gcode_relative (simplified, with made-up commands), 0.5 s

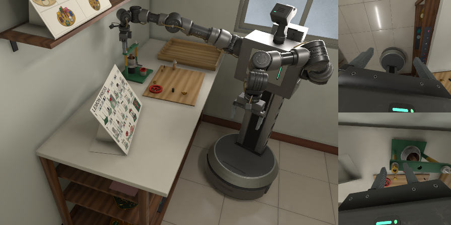R 441 -814 225, 0 0 -100, -82 -57 0, 46. L 607 102 234, 0 0 -100, 0 -100 0, 110. Base. Camera 1576 373 1001, -64 -46 -62, -61 79 5

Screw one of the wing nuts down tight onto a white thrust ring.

T1 G91 G1 X-0.1 Y-0.3 Z0.3 A-0.1 B0.2 C-7.6 S0.0
